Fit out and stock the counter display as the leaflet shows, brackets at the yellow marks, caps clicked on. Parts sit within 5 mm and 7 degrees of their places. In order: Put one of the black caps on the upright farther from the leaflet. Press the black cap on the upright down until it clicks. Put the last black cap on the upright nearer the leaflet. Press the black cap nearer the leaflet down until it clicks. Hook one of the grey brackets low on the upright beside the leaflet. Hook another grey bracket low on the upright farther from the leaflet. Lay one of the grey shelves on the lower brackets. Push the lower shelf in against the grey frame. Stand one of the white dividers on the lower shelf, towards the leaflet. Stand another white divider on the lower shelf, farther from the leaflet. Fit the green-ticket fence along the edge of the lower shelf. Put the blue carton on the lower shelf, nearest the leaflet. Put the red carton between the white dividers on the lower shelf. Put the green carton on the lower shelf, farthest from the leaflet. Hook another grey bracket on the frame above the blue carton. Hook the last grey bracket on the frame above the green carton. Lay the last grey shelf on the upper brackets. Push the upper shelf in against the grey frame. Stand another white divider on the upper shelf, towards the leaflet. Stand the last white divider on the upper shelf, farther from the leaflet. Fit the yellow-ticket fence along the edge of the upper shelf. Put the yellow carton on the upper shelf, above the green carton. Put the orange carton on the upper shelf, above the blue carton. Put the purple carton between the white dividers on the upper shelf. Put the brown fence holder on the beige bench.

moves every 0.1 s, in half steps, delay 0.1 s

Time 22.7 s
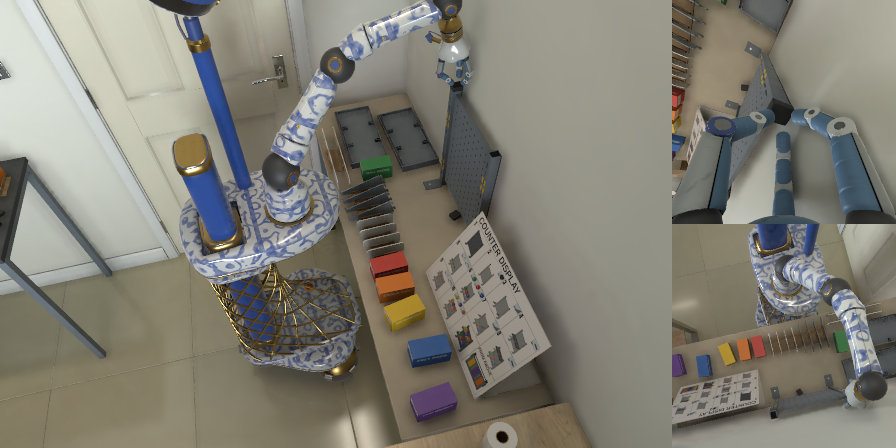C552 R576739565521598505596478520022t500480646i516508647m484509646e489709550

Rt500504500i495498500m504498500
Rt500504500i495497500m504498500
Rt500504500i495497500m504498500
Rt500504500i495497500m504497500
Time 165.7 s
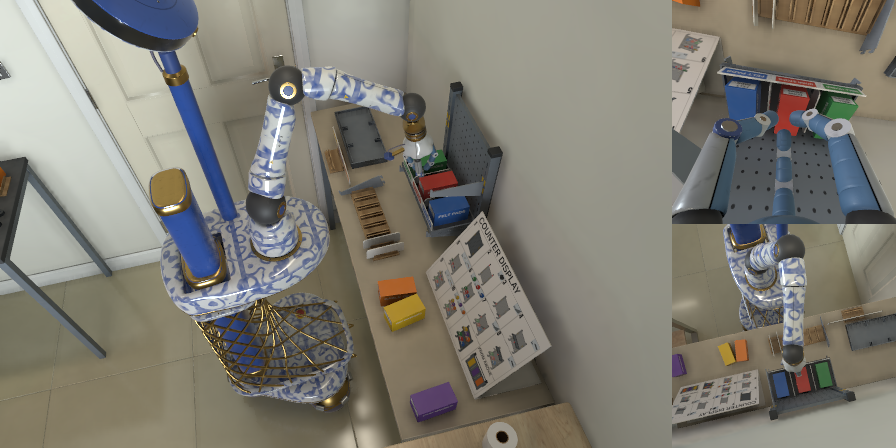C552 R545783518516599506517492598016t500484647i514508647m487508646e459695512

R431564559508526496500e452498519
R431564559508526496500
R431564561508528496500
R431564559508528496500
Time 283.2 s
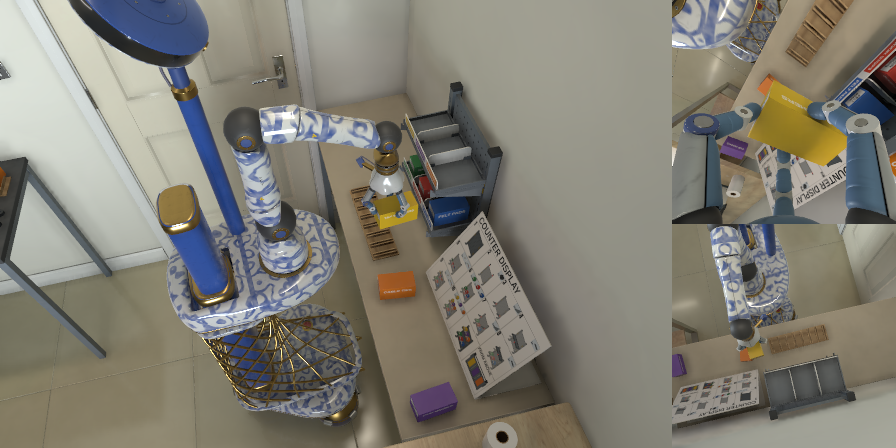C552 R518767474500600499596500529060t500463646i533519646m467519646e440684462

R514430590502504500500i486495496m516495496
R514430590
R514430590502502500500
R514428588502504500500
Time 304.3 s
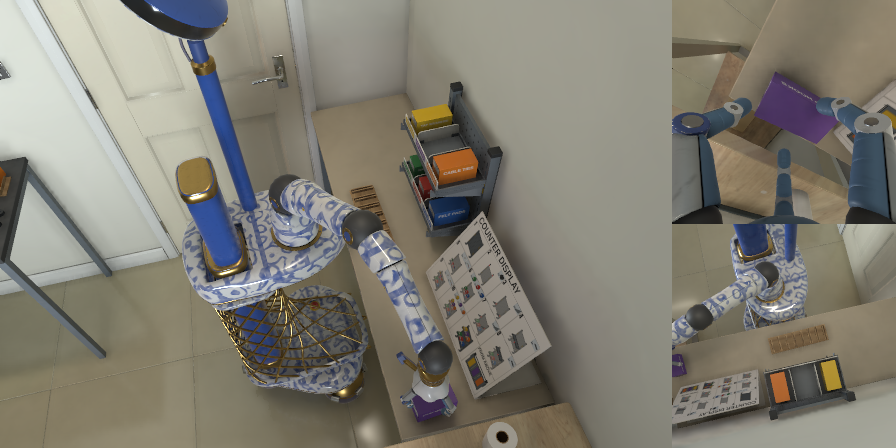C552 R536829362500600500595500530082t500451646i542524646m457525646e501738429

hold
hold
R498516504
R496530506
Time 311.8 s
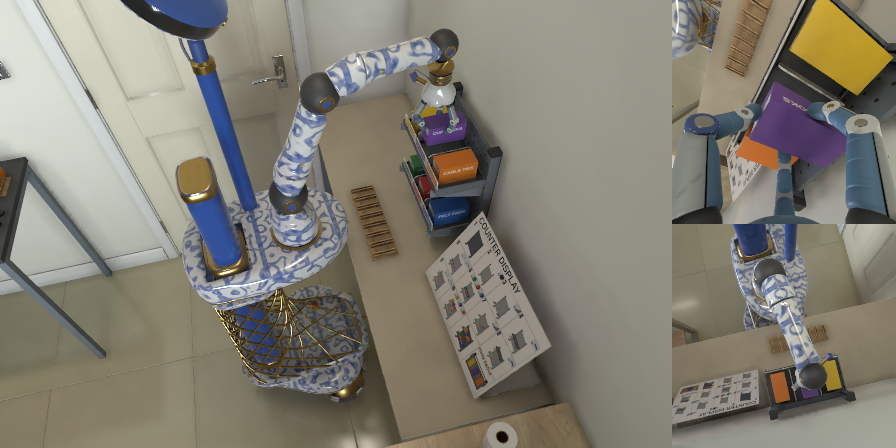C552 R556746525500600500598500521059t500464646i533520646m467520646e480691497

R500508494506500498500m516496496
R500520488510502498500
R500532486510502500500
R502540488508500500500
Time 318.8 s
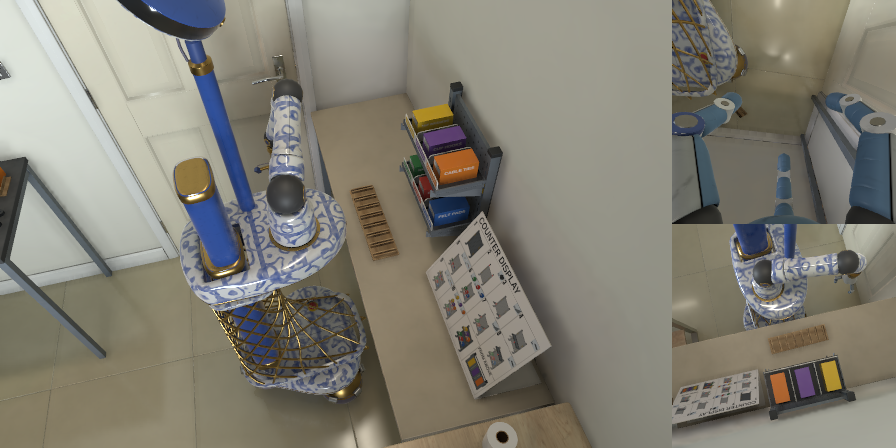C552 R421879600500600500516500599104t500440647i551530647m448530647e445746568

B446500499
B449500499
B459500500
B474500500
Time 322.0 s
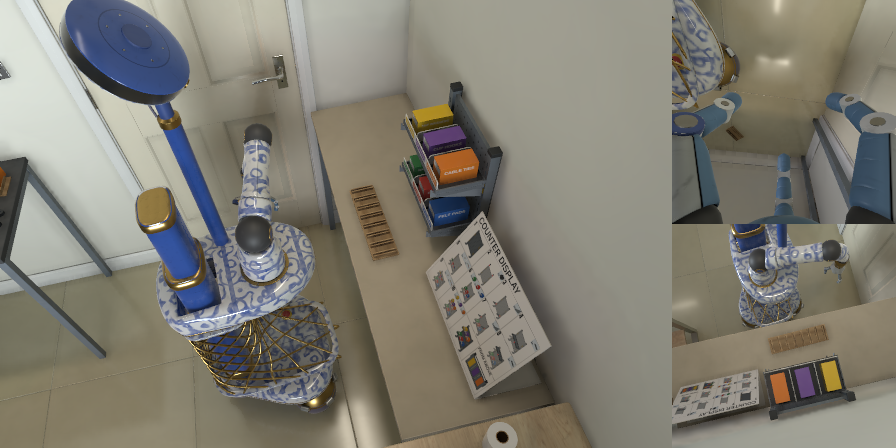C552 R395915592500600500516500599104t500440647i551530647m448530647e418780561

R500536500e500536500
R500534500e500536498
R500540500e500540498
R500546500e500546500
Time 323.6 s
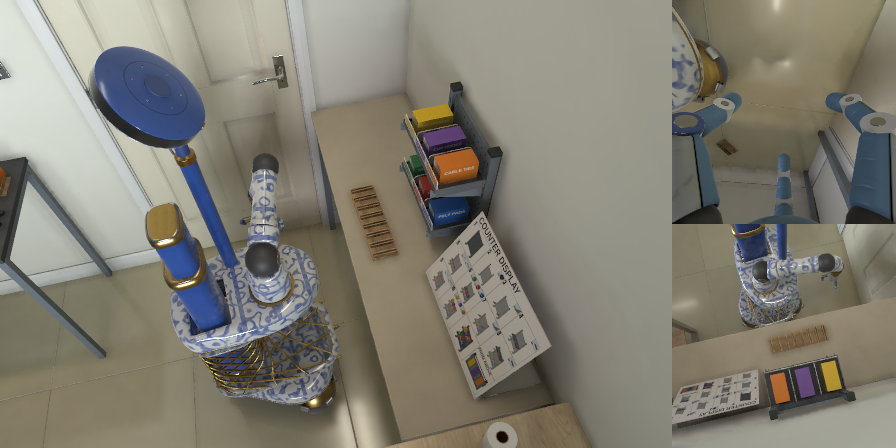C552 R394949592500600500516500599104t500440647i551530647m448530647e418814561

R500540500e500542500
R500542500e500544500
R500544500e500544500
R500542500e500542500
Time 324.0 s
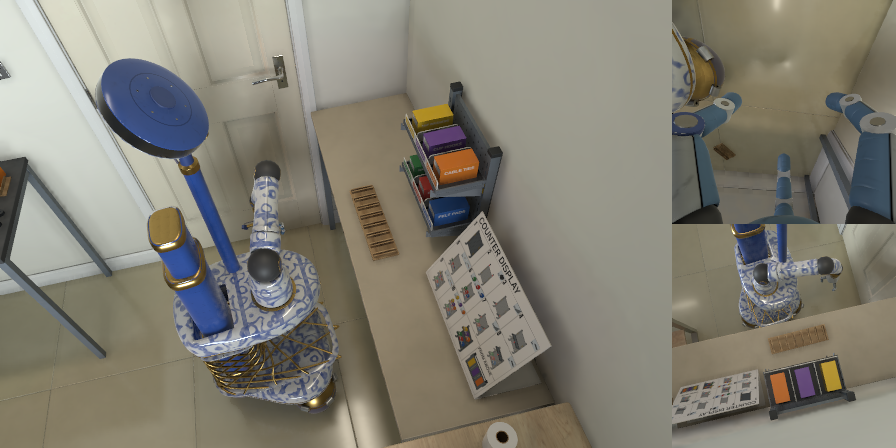C552 R394957592500600500516500599104t500440647i551530647m448530647e418822561

R500542500e500542500
R500540500e500542500
R500542500e500542500
R500540500e500540500
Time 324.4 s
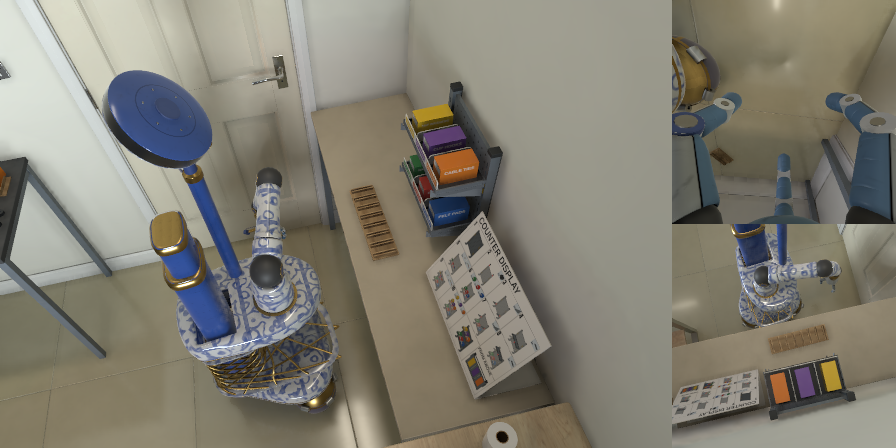C552 R394966592500600500516500599104t500440647i551530647m448530647e418831561

R500540500e500540500
R500538500e500540500
R500536500e502536498
R500530500e502532496
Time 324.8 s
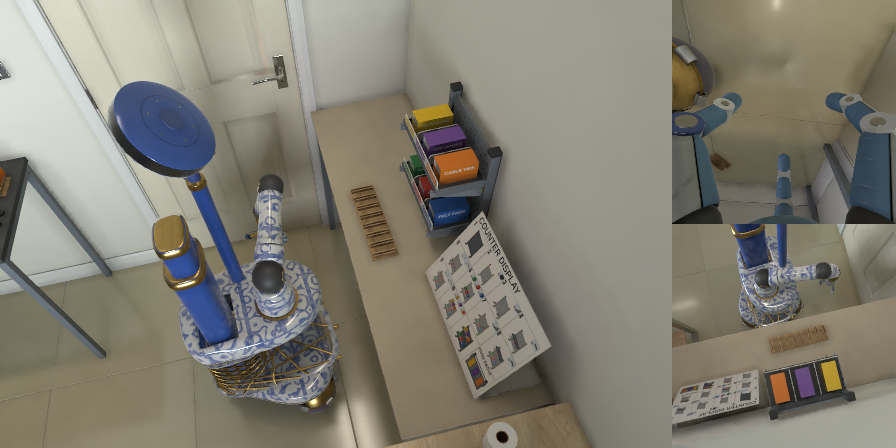C552 R394974592500600500516500599104t500440647i551530647m448530647e418840561

R500522500e502524498
R500514500e502516500
R502508500
hold
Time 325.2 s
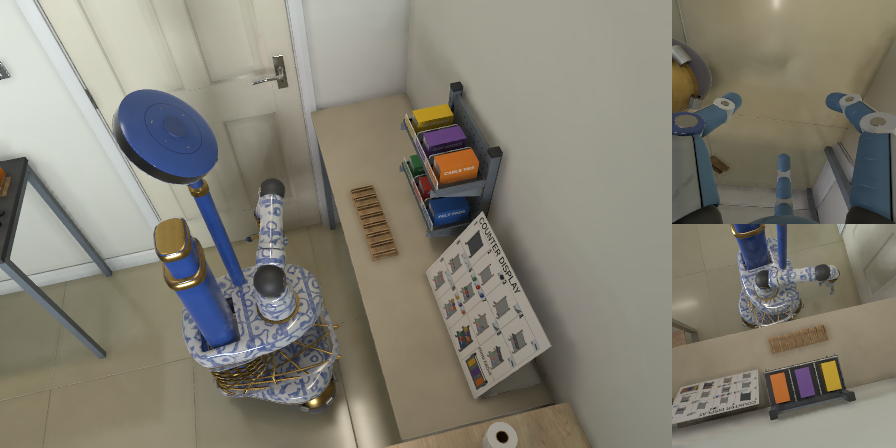C552 R394979592500600500516500599104t500440647i551530647m448530647e419845560

hold
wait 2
R500506500e498508500
R500516500e498518500
R500530500e500530500
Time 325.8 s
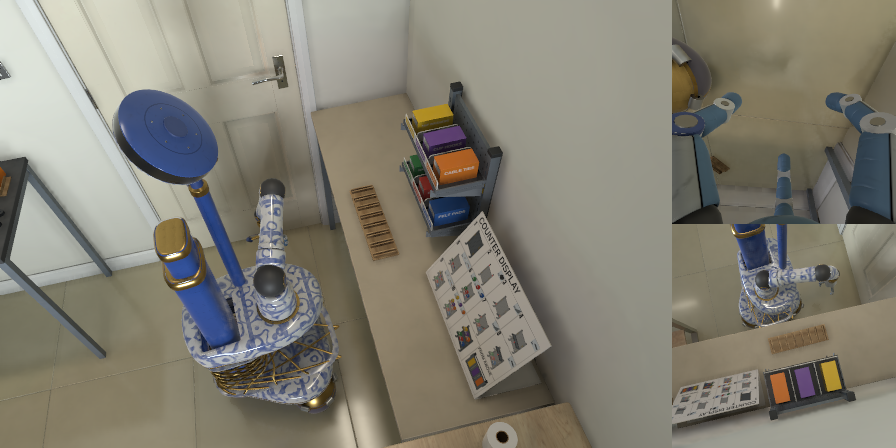C552 R395979592500600500516500599104t500440647i551530647m448530647e419846560

R500540500e498540500
R500550500e498550502
R498550500e498550502
R500546500e500546500
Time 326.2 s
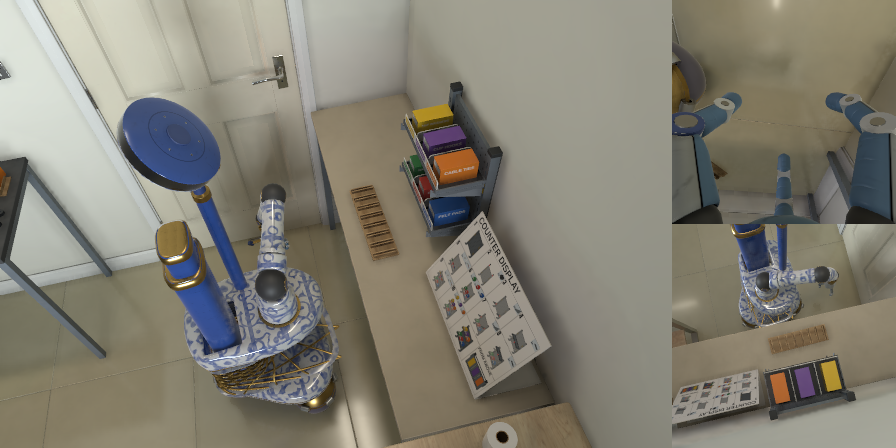C552 R395987592500600500516500599104t500440647i551530647m448530647e419854560

R500544500e498544500
R500544500e500544500
R500544500e500544500
R500544498e500544500
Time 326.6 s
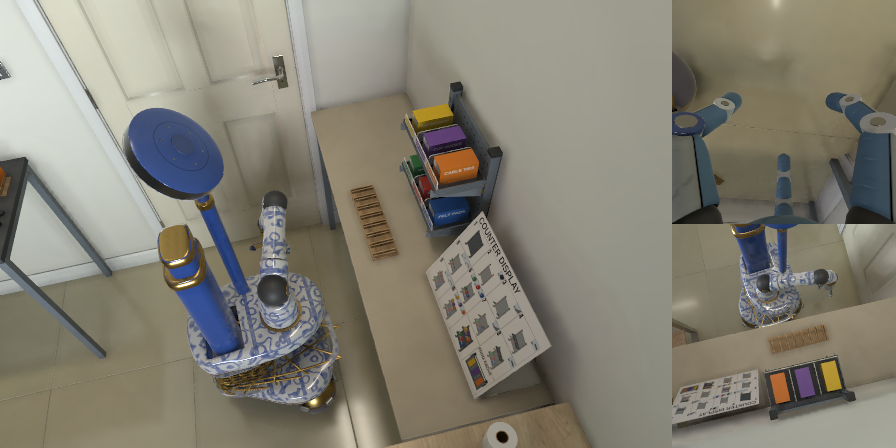C552 R395997592500600500516500599104t500440647i551530647m448530647e418864561

R500542498e500542500
R500538500e500540500
R500538500e500540500
R500540500e500542500
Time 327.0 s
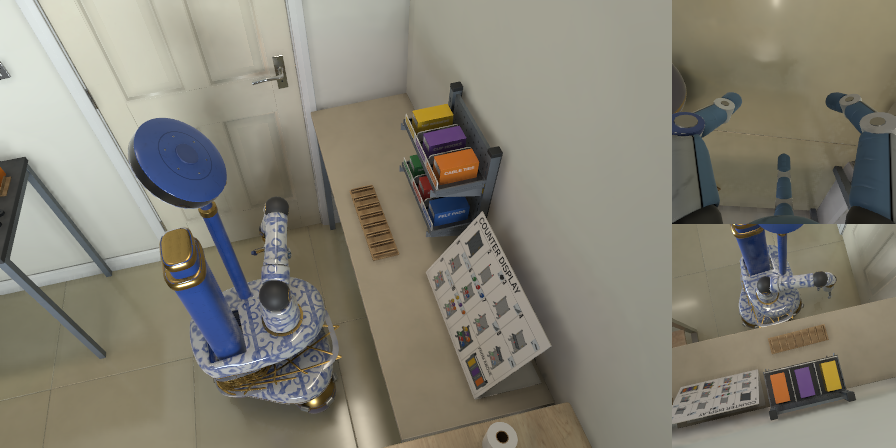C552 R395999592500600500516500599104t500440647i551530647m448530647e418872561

R500542500e500542500
R500540500e500542500
R500540500e500542500
R500536500e502538498
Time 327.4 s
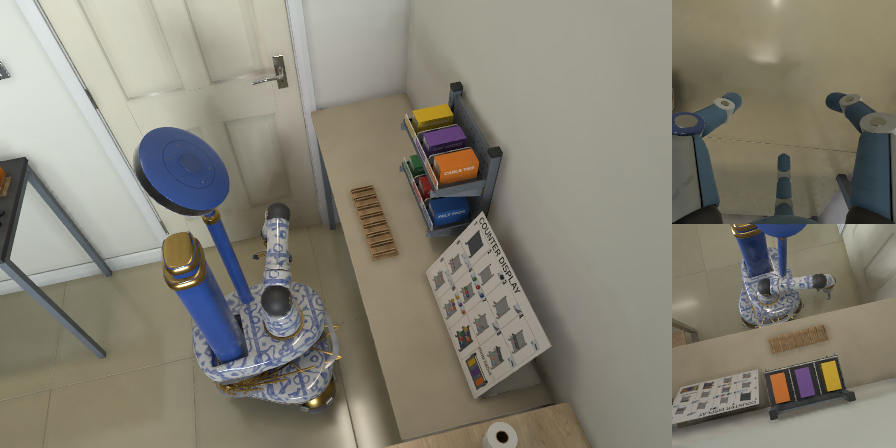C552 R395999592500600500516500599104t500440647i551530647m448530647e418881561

R500526500e502528498
R500512500
hold
hold
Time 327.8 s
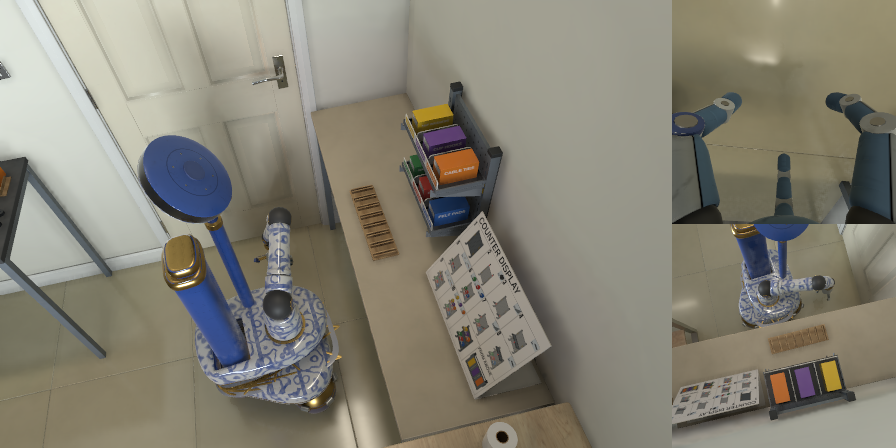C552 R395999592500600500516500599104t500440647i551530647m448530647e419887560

hold
hold
R520504508
R542508515
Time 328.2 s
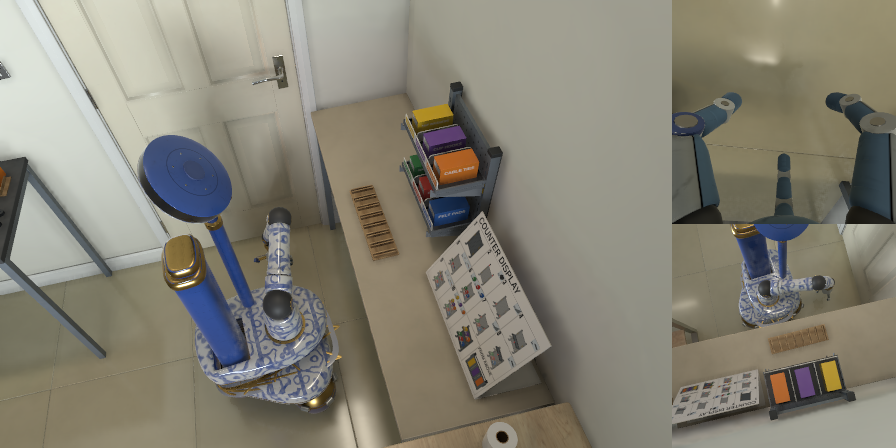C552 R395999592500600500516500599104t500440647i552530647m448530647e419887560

R566512525
R583514531
R597516534
R603518534
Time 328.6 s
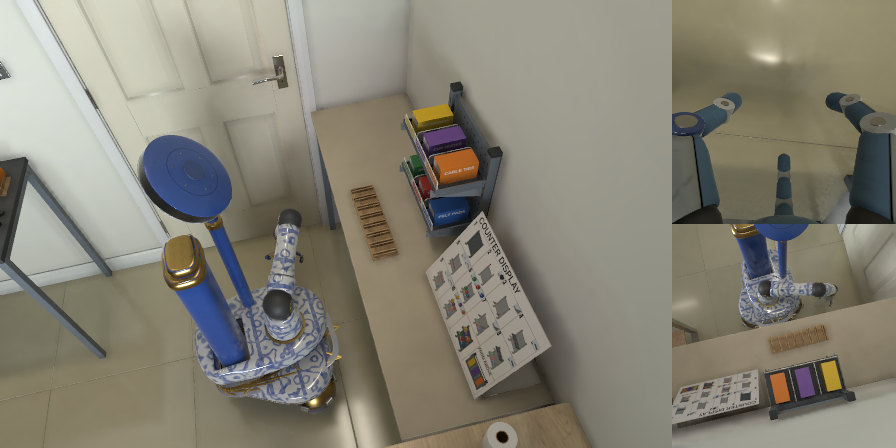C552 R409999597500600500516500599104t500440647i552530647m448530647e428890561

R605518532
R607516528
R606514522
R608514514
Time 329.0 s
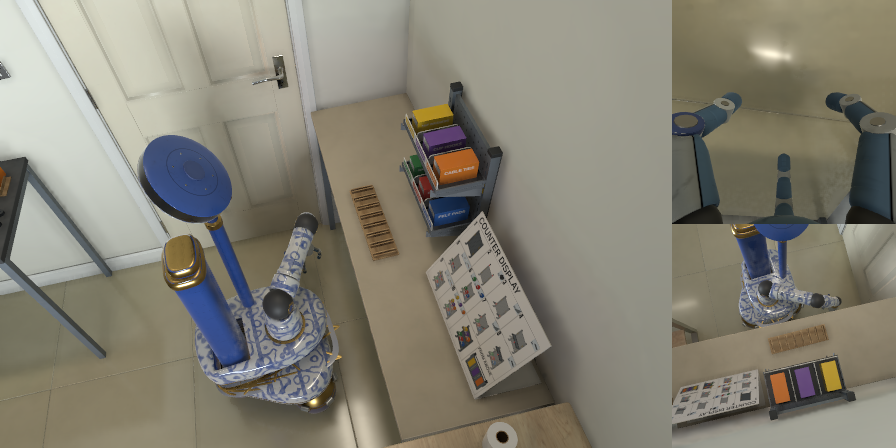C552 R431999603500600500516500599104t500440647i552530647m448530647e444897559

R608514504
R610512494e567526471
R608512486
R606508478
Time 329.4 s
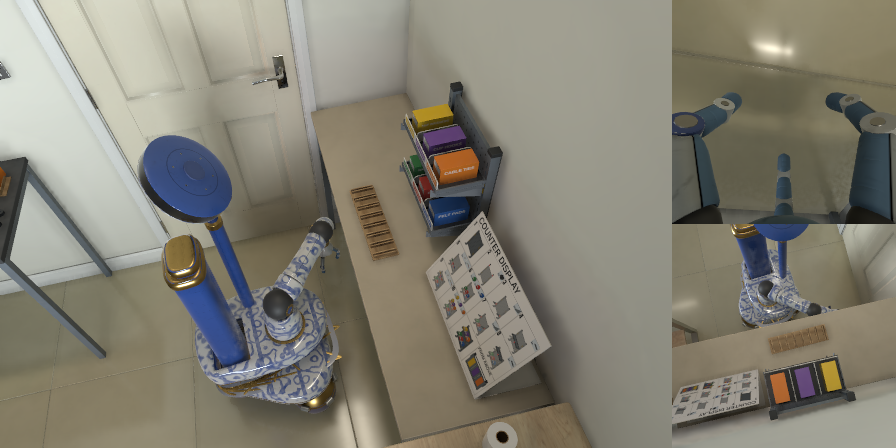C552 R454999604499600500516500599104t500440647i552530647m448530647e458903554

R605508470
R605508466500500498500
R603508462
R599506458
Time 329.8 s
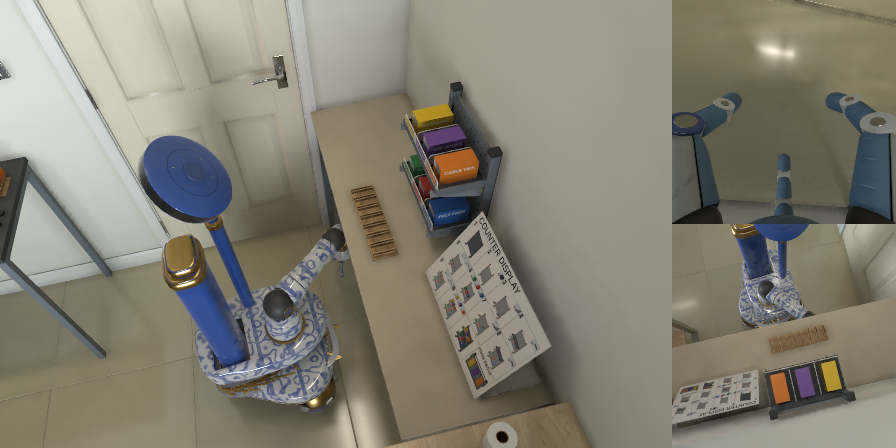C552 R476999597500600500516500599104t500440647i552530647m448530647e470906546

R599506450
R595506446
R593508440
R589508434
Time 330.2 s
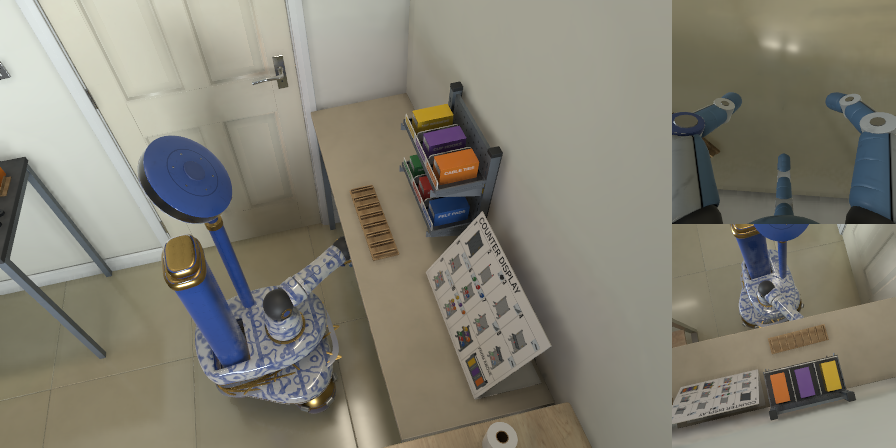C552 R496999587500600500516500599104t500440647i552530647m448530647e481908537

R585508430
R581508429e543508441
R575510425e539512439
R571508421
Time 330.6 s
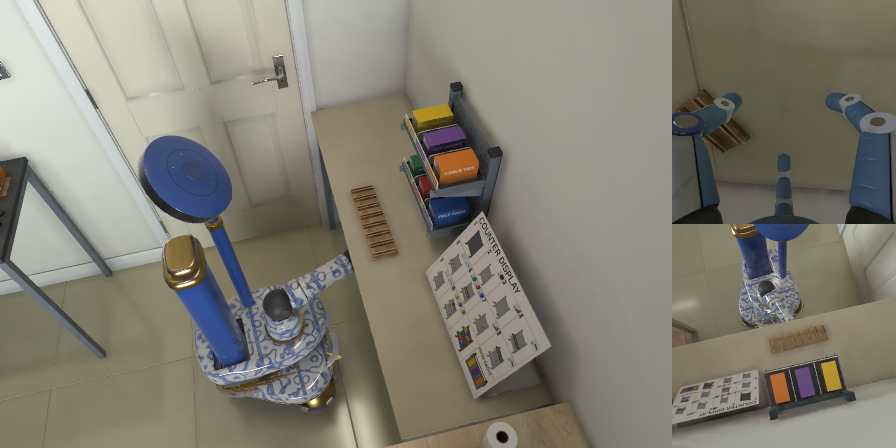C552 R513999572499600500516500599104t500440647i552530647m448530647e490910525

R567508421
R565508423500500498500
R561508427
R555506433
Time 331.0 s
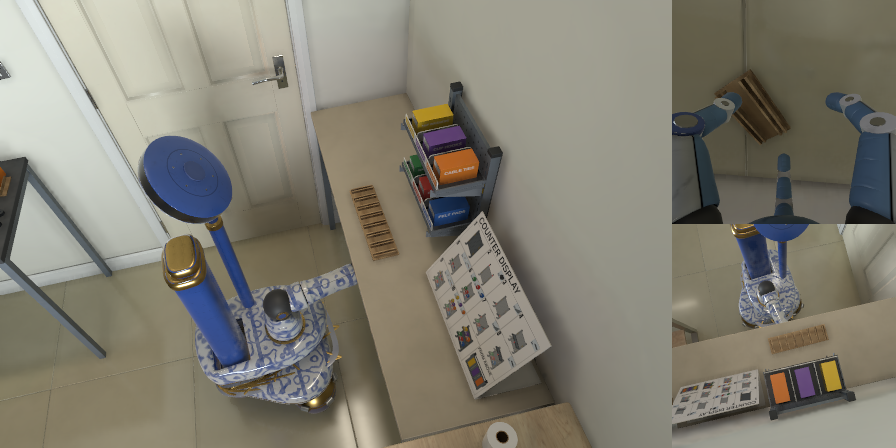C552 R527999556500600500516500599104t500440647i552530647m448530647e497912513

R541504447
R527504466
R514502484
hold
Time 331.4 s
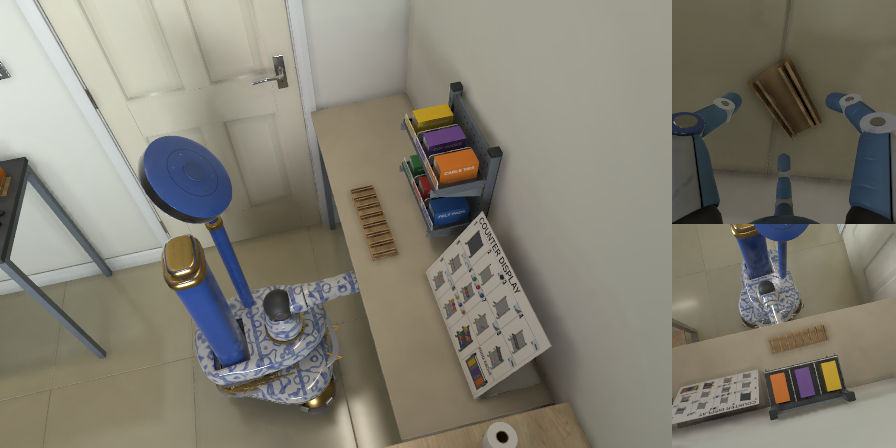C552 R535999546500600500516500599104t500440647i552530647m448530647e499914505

hold
hold
R502516500
R506534498
R504544498
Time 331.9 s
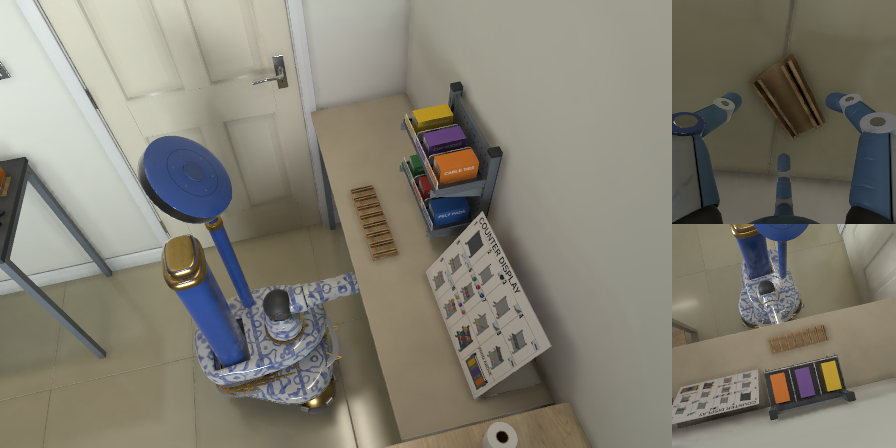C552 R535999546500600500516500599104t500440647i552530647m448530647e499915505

R504540500
R502534500
R500526500
R500514500
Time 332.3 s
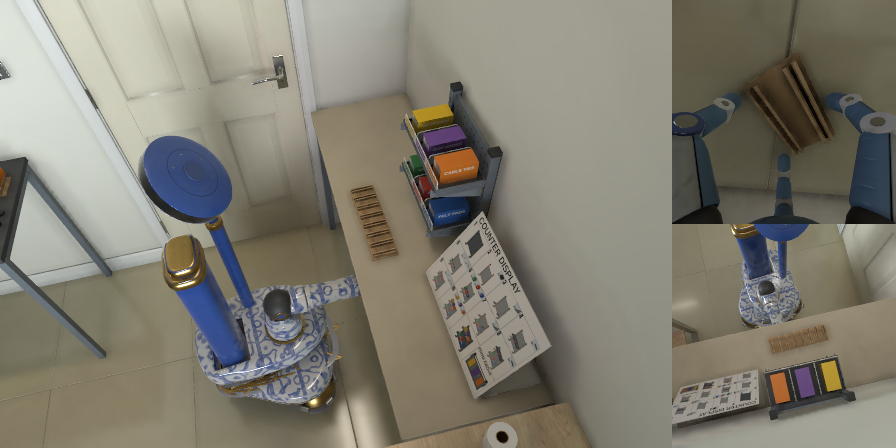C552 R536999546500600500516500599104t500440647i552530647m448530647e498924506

hold
R500500500
Rt500506500i498499500m502499500
Rt500511500i493496500m507496500
Rt500513500i490494500m510494500
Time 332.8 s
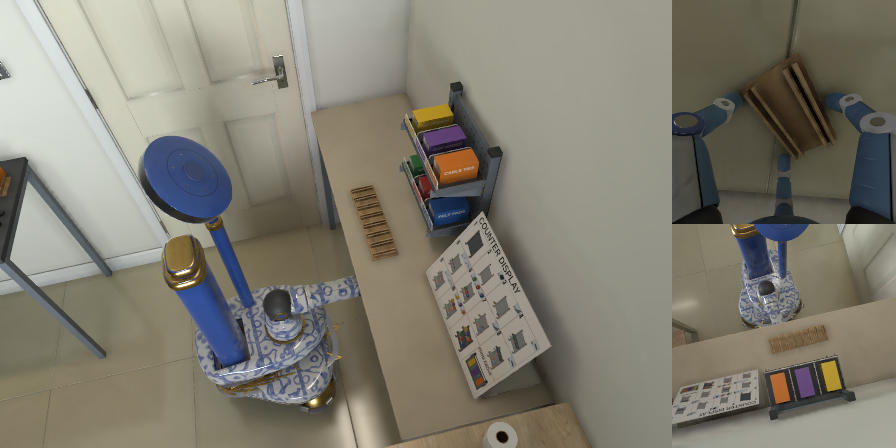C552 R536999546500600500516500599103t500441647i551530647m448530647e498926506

Rt500508500i490494500m510494500
Rt500504500i490494500m510494500
Rt500503500i500500499m504498500
Rt500504500i501501500m500501500
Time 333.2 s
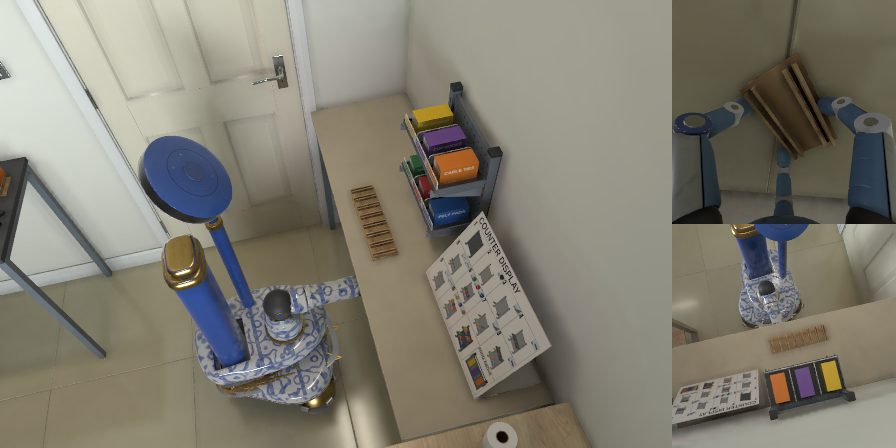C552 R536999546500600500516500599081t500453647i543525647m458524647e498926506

Rt500505500
Rt500505500
Rt500506499i492495500m508495499
Rt500512497i483490497m517490496
Rt500517496i476485495m523487494
hold
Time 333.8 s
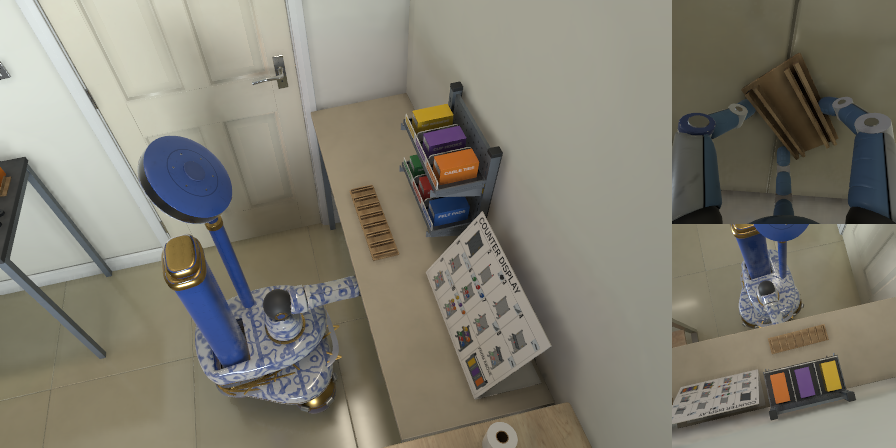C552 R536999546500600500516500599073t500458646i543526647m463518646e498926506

Rt500517496i473483493m521494495
R500498500t500516496i475482494m515496496
R500486500t500513497i479484495m509501498
R500474500t500509498i482487497m506503499
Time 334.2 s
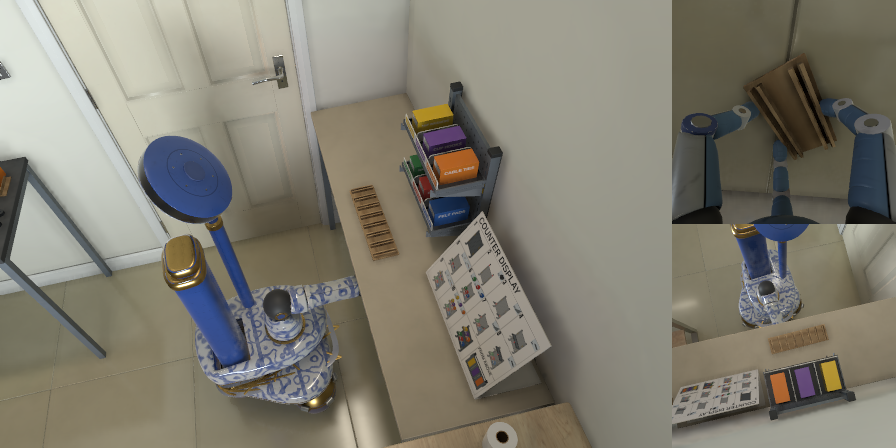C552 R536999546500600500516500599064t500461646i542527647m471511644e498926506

R502466500t500506499i486488498m503505501
R502464500t500504499i489490498m501507501
R500466500t500503500i491490499m500507501
R500472500t500502500i492491499m499507501
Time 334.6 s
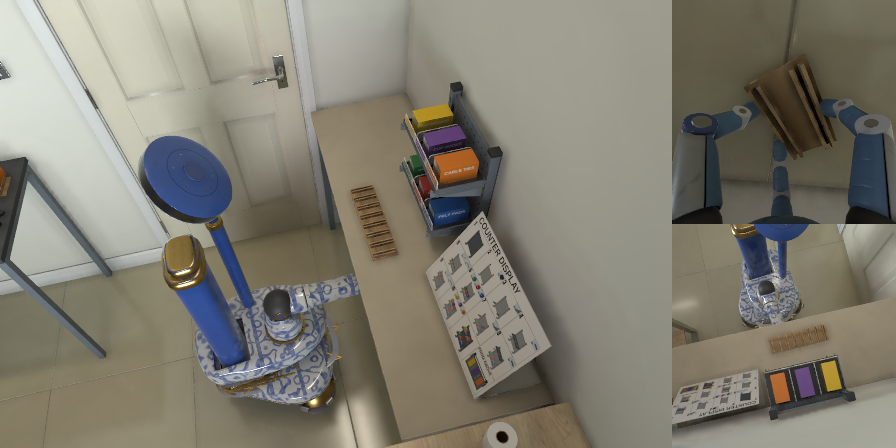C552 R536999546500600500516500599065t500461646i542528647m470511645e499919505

R500484500i492492499
Ri491493499m503502500
R500498500t500505499i488493499m506500499
Rt500506498i487492498m507499498
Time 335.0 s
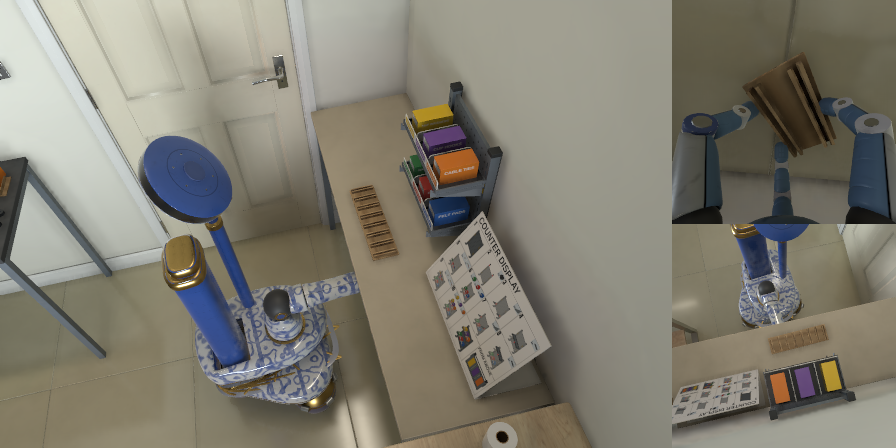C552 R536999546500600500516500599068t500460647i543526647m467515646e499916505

Ri487493498
Rt500505499
R492498510t500506499i486492498m506499499
R478498526i486491498m507499499e496498510
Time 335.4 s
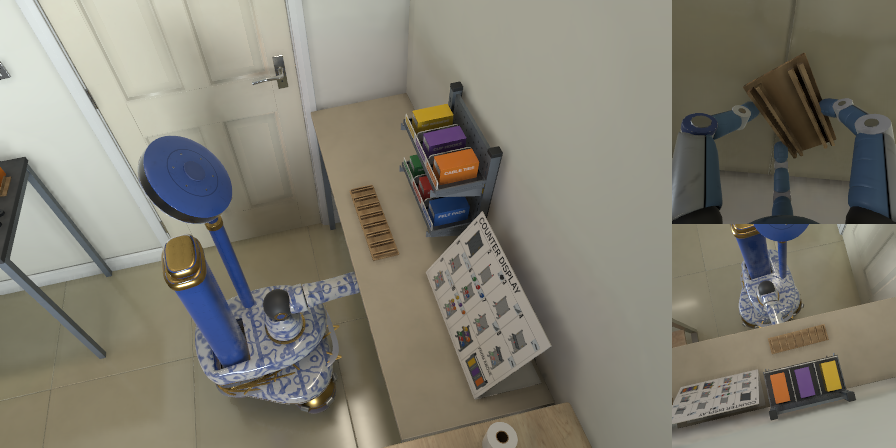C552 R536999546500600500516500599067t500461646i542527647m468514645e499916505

R459498545e492496524
R441500561e483490548
R429498577500498500500i487492499m505500499e475488562
R425498583t500505499i488493499m504501499
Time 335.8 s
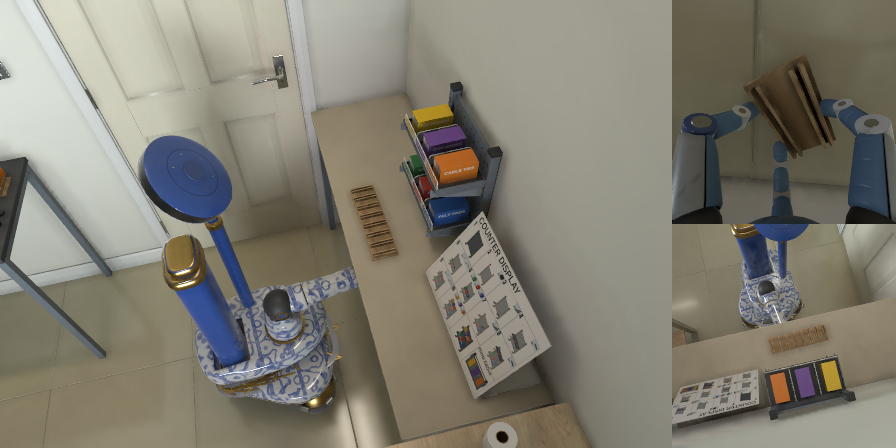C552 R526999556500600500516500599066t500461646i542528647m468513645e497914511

R423496583t500504499i489493499
R422496585
R417498583
R415498578m506501499
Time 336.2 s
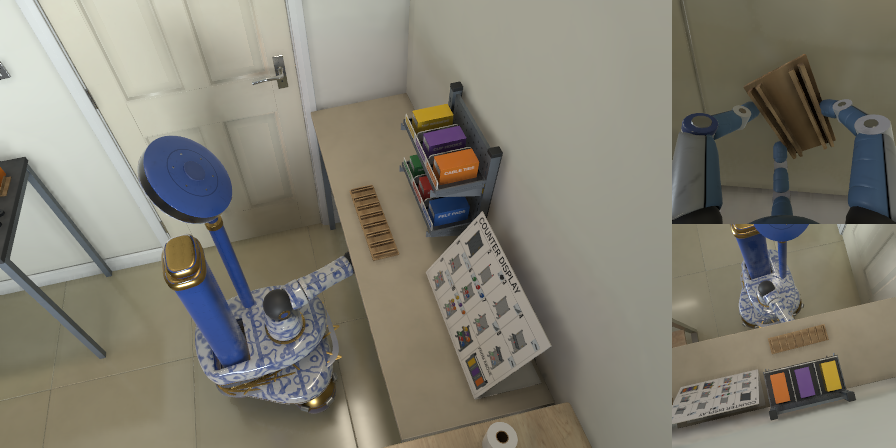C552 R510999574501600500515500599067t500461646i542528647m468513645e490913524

R411496572502500502500
R407496568t500505499i489492499
R403496562
R401496554
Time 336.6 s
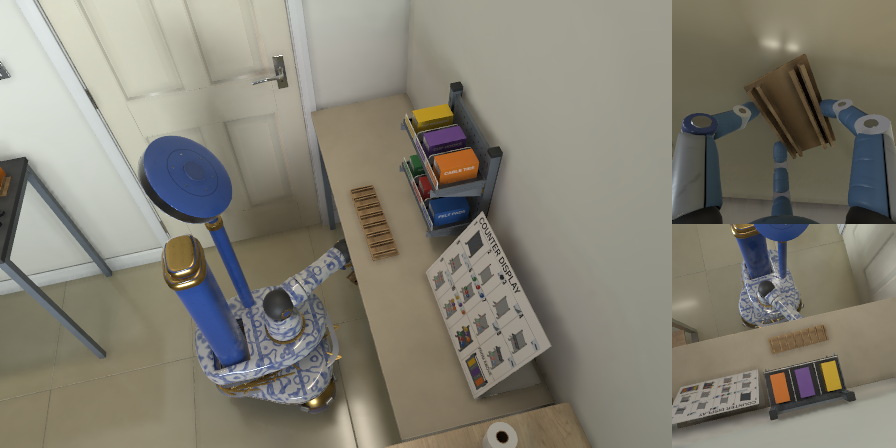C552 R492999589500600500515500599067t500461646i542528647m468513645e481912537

R397496548m507500499e449494547
R393496542e447494545
R391496534e447490541
R390494528
